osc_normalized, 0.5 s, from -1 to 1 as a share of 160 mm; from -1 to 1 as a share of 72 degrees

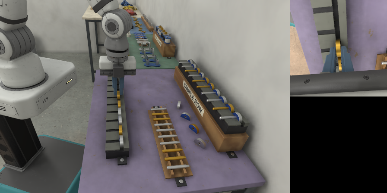R 455 -4 61, -1 0 -100, 92 39 -1, 9. Camera 653 -493 404, -17 81 -57, 97 25 7

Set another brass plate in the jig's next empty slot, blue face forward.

[0.005, -0.003, -0.028, 0.000, 0.000, 0.000, 1.00]
